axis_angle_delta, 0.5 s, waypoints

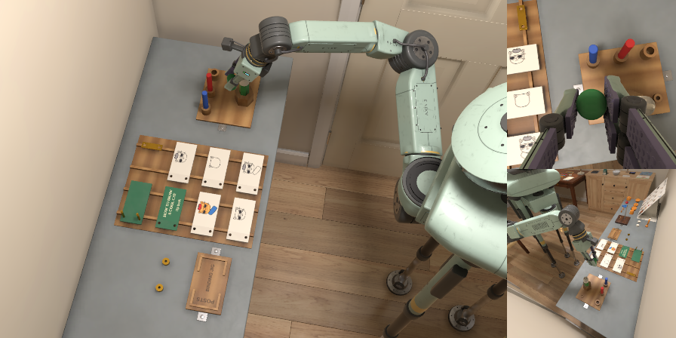R 780 -73 213, 42 7 -91, 16 -99 0, 23. Base. Camera 313 731 1579, 20 -40 -90, -88 -47 2

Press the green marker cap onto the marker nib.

position: 0.6 -7.6 -2.9; rotation: -0.07 0.01 -1.00 6.0; gripper: 0.0
base: 0.0 0.0 0.0
